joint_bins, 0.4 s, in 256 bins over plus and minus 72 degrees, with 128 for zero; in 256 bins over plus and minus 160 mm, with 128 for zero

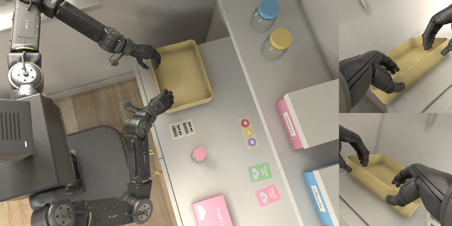R joints 39 14 -63 114 7 -66 67, 473 121 61, 19 48 -86, 92 23 33, 29, tips 13 18 104, 18 59 106, 3 60 105, -10 60 102, -23 64 92. L joints 68 84 -92 126 -148 19 -111, 472 246 61, 24 -38 -89, -93 19 -33, 29, tips 12 -18 104, 18 -59 106, 4 -60 105, -10 -61 102, -23 -63 92. Torso joints 644. Camera 409 -207 1203, 7 21 -97, 96 -28 0

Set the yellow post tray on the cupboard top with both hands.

126 128 128 126 126 131 128 49 128 132 128 128 122 128 128 123 128 128 123 128 128 123 128 124 127 129 127 121 127 134 47 128 124 128 128 135 128 128 133 128 128 133 128 128 133 128 128
